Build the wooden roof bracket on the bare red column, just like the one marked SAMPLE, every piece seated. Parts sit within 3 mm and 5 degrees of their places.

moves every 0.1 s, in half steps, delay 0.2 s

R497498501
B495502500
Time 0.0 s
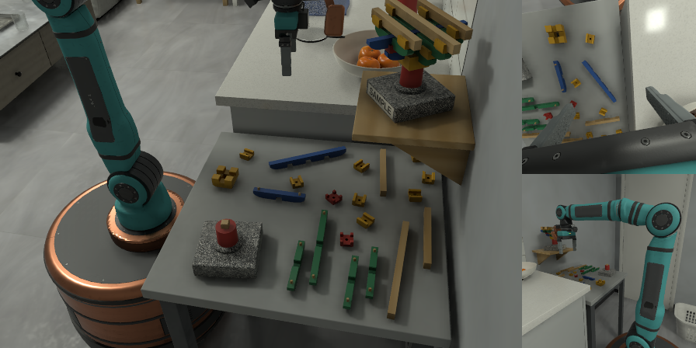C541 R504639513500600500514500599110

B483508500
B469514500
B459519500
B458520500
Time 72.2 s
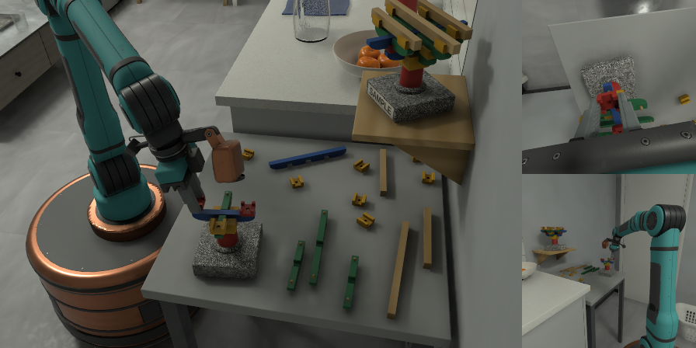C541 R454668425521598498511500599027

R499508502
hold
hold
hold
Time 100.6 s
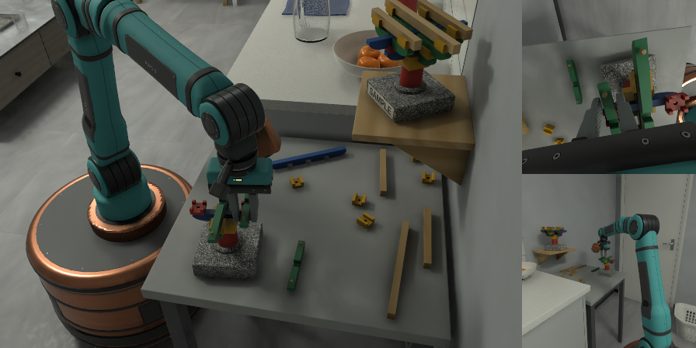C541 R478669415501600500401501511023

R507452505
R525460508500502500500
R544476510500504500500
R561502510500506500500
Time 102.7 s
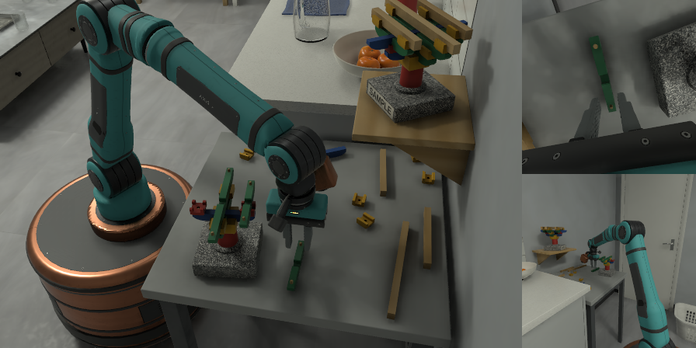C541 R503693418500600500403500523027

R501542503
R499542502
R499532502
R497522501
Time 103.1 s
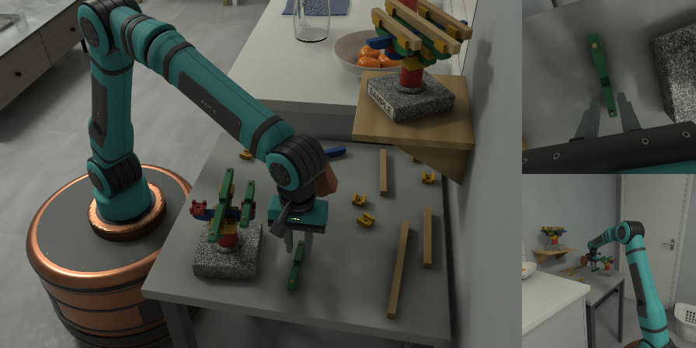C541 R503698418500600500403500523027

hold
hold
hold
R499498502500500500473
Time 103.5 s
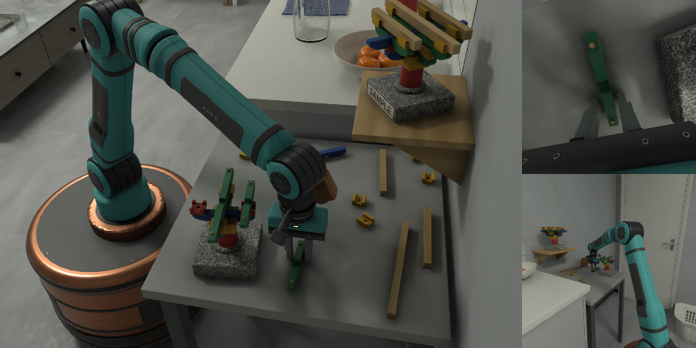C541 R503702418500600500403500523027

hold
hold
hold
hold
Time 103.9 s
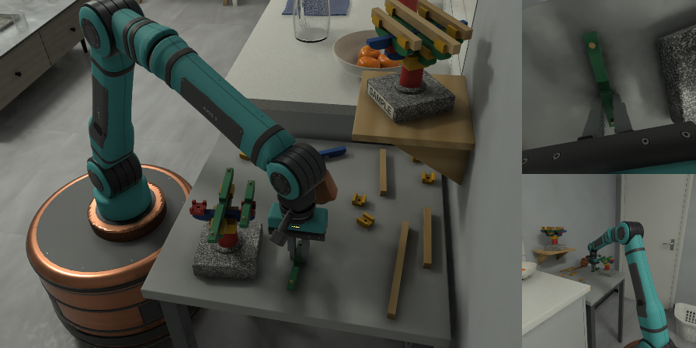C541 R503702418500600500403500523013

hold
R498484504
R498472504
R497456503
R497448501
R497444501
R494438504
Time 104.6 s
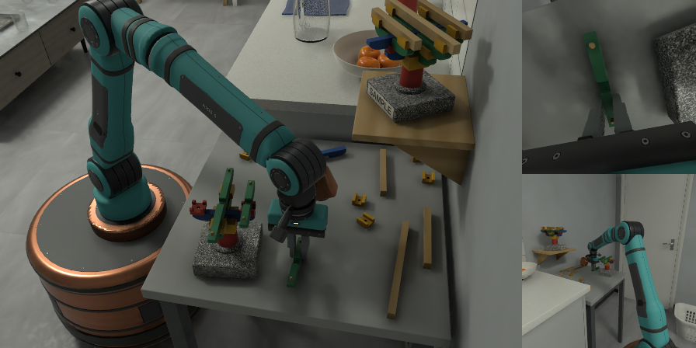C541 R503699418500600500403500523013

R486422507500498500500
R473402512499496502500
R458386517497494501500
R448380521497492501500
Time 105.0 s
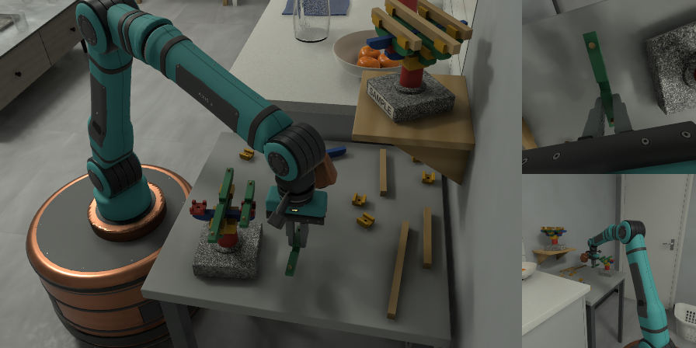C541 R502688419500600500403500523013

R440382523498492499500
R440390523500492500500
R443410522500494500500
R449432518499494502500
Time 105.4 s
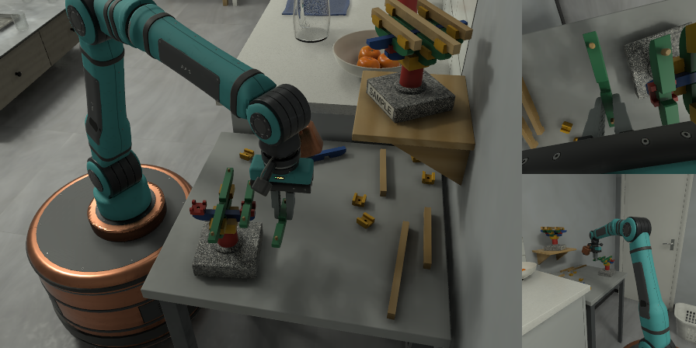C541 R495672421500600499402500519013

R464458513
hold
hold
hold
